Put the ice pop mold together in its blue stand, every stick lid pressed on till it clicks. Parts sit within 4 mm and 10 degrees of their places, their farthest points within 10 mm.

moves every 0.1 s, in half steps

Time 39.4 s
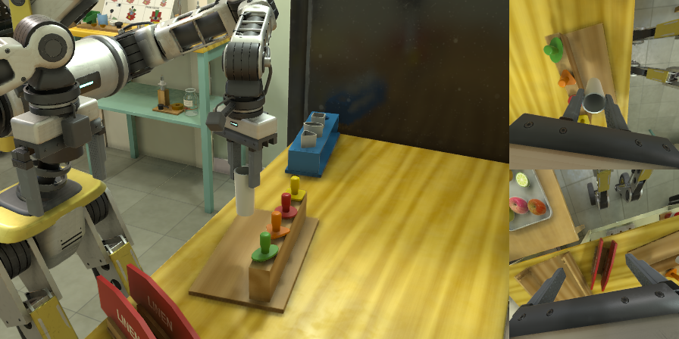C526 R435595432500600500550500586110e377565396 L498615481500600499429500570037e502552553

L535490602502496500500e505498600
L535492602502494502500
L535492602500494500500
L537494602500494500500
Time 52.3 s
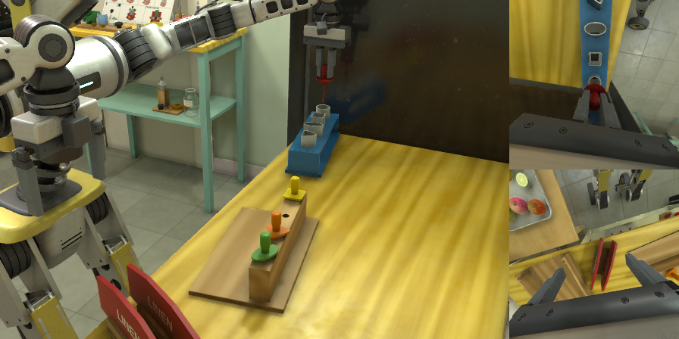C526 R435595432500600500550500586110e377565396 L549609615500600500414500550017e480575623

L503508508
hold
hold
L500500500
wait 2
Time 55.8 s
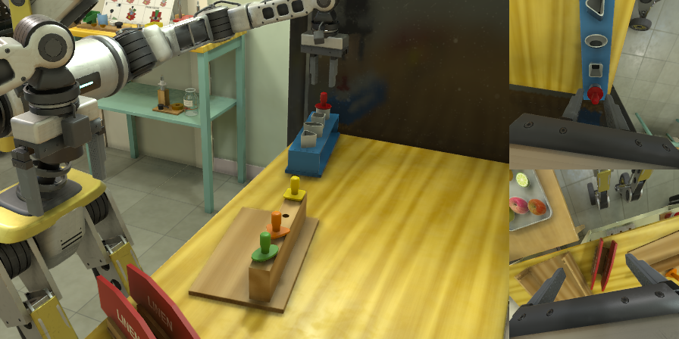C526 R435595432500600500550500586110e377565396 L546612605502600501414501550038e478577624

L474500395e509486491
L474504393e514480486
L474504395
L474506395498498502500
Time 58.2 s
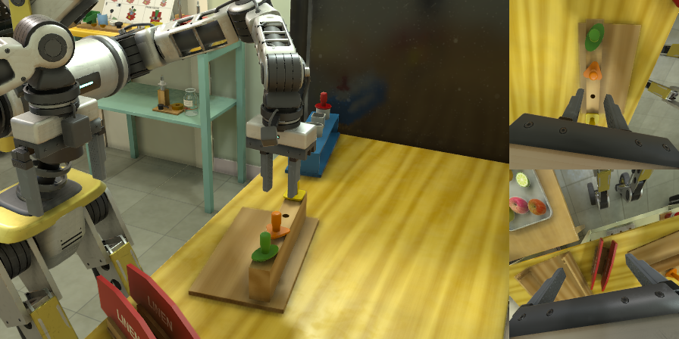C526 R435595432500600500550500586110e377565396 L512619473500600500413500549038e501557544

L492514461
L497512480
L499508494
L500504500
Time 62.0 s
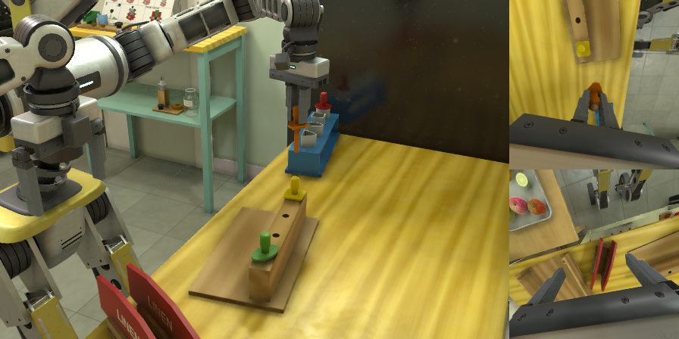C526 R435595432500600500550500586110e377565396 L524604525500600499424501565017e498556593

L522500604502512502500e472530571
L521498602500510500500e468528567
L523500602500510500500
L521502602502510500500
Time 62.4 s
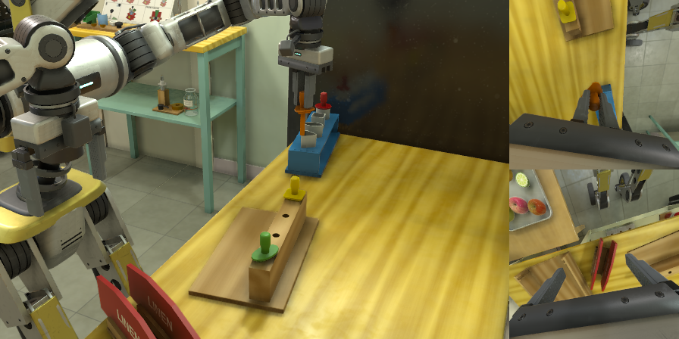C526 R435596432500600500550500586110e377565396 L529604547500600499429500571017e492563608

L521506600502510500500
L519514590502508500500
L517522576500506500500
L512528551
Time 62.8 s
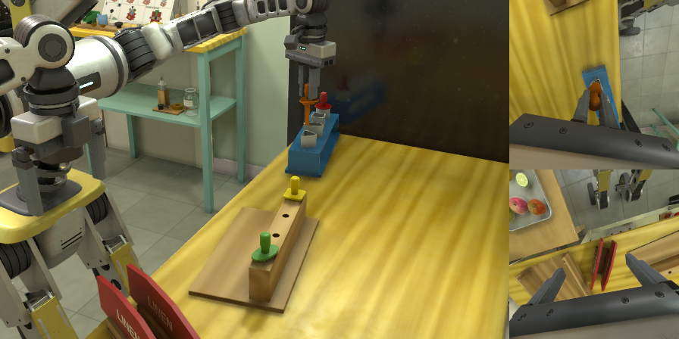C526 R435595432500600500550500586110e377565396 L533607566500600500434500575017e485570617

L506528527
L502520512502500500500
L501510504
hold
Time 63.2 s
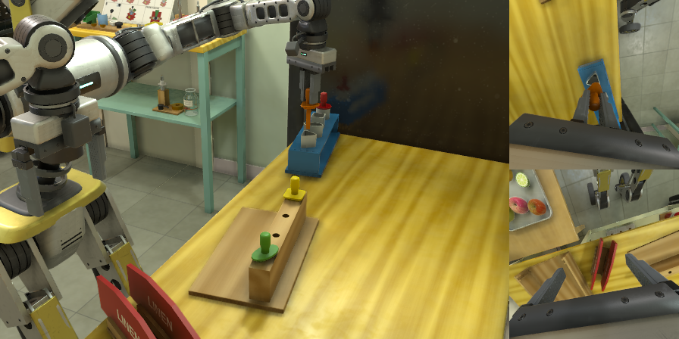C526 R435595432500600500550500586110e377565396 L534611570500600500434500575017e484572619

hold
hold
L500514500
L500530500502500498500
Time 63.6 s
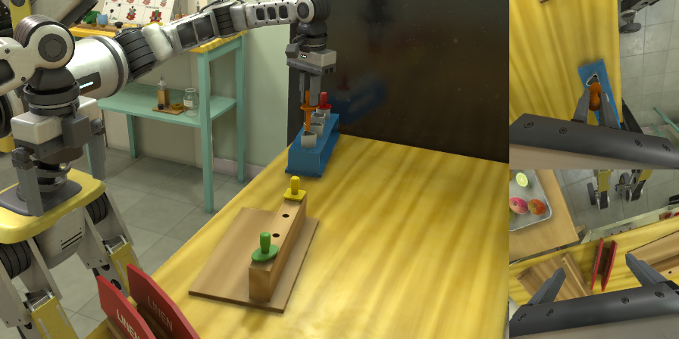C526 R435595432500600500550500586110e377565396 L534613570500600500434500575017e484573619

L500548500
L500558500
L500558500
L502548500
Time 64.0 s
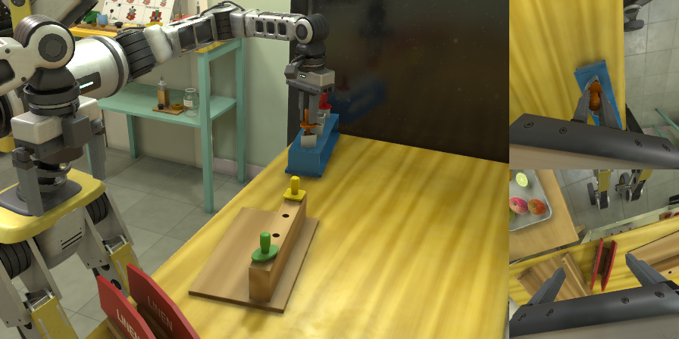C526 R435595432500600500550500586110e377565396 L534624570501600501434500575017e483575620

L500536500
L500526500
L500522500
L500520500
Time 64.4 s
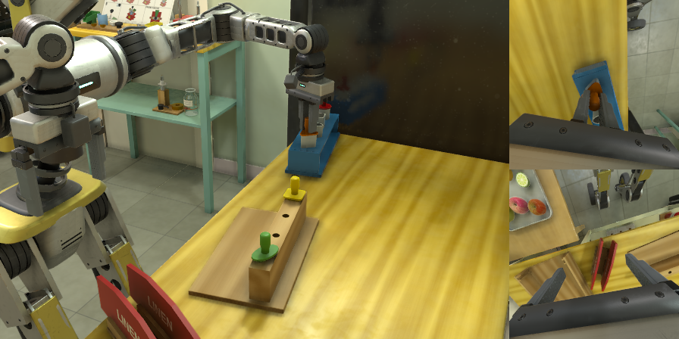C526 R434595432500600500550500586110e377565396 L534629570501600501434500575017e483576621

L500526502
L500534502
L500540502
L500542502
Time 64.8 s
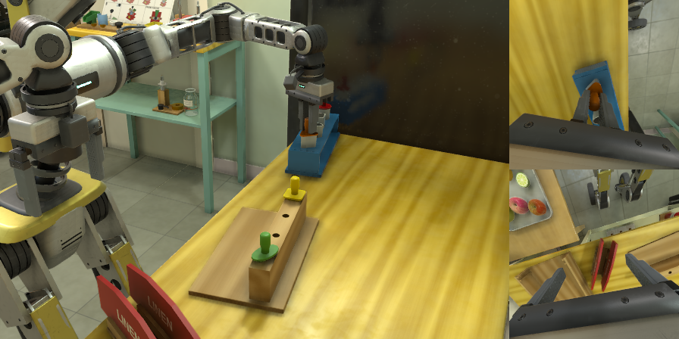C526 R434595432500600500550500586110e377565396 L534629570502600501434501575017e483576620

L501542504
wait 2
L500522502500500502500
L500506500500500500521
L500502498
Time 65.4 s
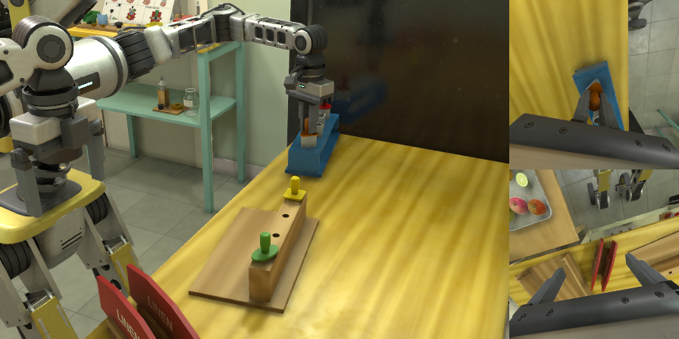C526 R435596432500600500550500586110e377565396 L534629570502600501434500575025e483577620

L500500498
hold
L500494500
L502478502e496488501
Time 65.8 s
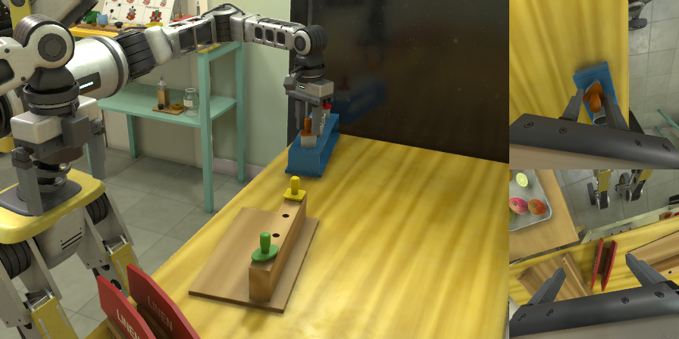C526 R435595432500600500550500586110e377565396 L534629569502600501434501575038e483577621

L500456500
L499432490
L494424477
L488440443
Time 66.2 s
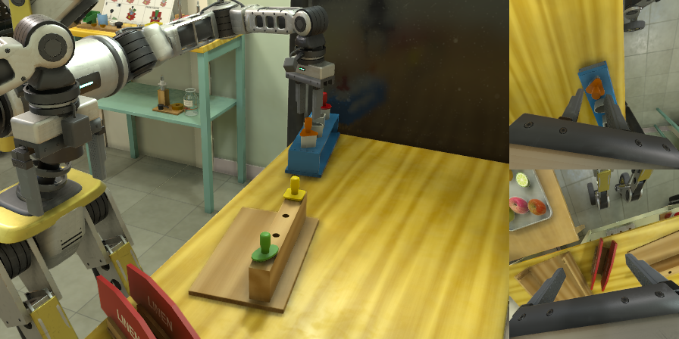C526 R435595432500600500550500586110e377565396 L534616567502600501434501575038e484573619

L481468412
L476490392500498502500
L476502390e542464441
L476506390e539462436
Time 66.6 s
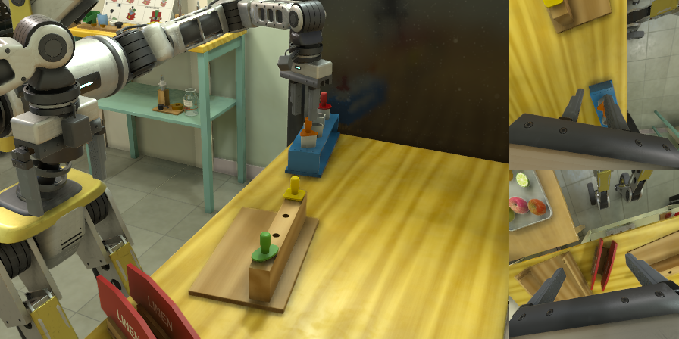C526 R435595432500600500550500586110e377565396 L529612547501600501433500574038e492566608

L476506390498498500500e538468430
L474508391e537476424
L476508392e534476416
L476506392
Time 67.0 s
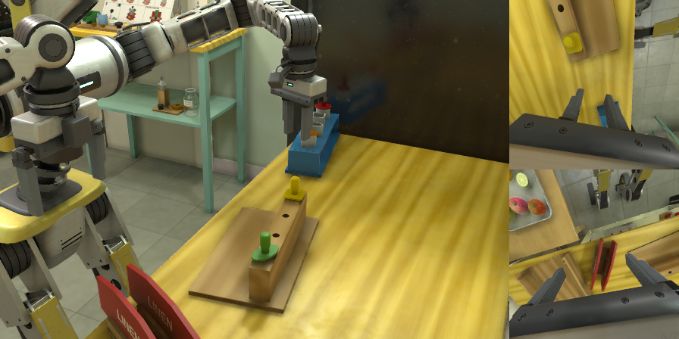C526 R435595432500600500550500586110e377565396 L523614523501600501433500574038e500559592

L476506390498498500500
L476508390
L476508390498498500500e514488401
L476506390e505488398
